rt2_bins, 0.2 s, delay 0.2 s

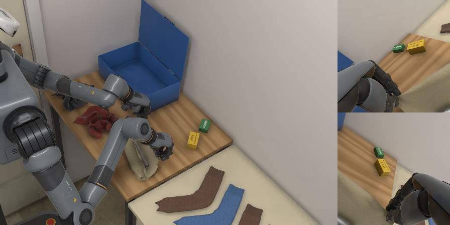R 525 -217 904, 0 0 -100, 99 -15 0, 0, tips 16 38 125, 24 50 125, 6 49 126, -13 48 121. L 559 -15 904, -1 -1 -100, -99 11 1, 0, tips 15 -44 121, 24 -56 125, 6 -54 123, -13 -50 121. Base. Camera -135 -1134 2242, 43 57 -70, 84 -54 7

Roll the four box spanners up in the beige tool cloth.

0 122 129 129 127 121 128 255 128 128 128 128 128 128 128 128 128 128 128 128 122 129 129 128 124 132 255 128 128 128 128 128 128 128 128 128 128 128 128 128 128 128
